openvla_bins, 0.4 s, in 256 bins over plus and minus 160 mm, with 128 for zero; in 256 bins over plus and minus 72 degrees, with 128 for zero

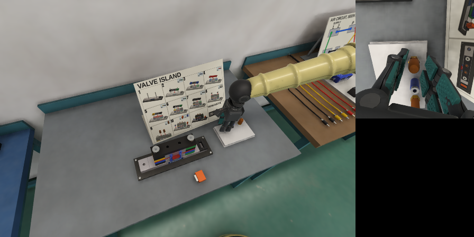R 229 31 783, -2 57 82, -4 -82 57, 34. Base. Camera 1544, 2 -58 -82

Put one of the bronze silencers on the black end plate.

128 128 128 128 128 128 0 128 128 128
